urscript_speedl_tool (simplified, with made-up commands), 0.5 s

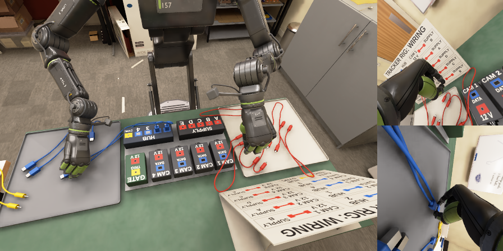R -377 607 211, -62 65 -44, 59 1 -81, 8, tips 15 31 124, 16 63 125, 6 43 74, -10 40 66, -22 39 59. L 199 469 237, 13 98 -12, -19 14 97, 0, tips 12 -36 120, 19 -49 125, 7 -45 64, -10 -42 57, -22 -41 52. Base. Camera 625, 4 82 56, 100 -5 0

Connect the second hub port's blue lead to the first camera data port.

right: speedl(in_tool([0.004, 0.001, 0.004, 0.00, 0.00, 0.00]), a=5)
right: rq_move(234)
right: set_thumb([0.000, 0.000, 0.000])
right: set_index([0.000, 0.000, 0.000])
right: set_middle([0.000, 0.000, 0.000])
right: set_ring([0.000, 0.000, 0.000])
right: set_little([0.000, 0.000, 0.000])
left: speedl(in_tool([0.000, 0.000, 0.000, 0.00, 0.00, 0.00]), a=5)
left: rq_move(255)
left: set_thumb([0.003, -0.021, -0.010])
left: set_index([0.007, 0.006, -0.004])
left: set_middle([0.001, -0.006, -0.008])
left: set_ring([0.000, -0.002, -0.007])
left: set_little([-0.001, -0.002, -0.005])
set_base([0.000, 0.000, 0.000])
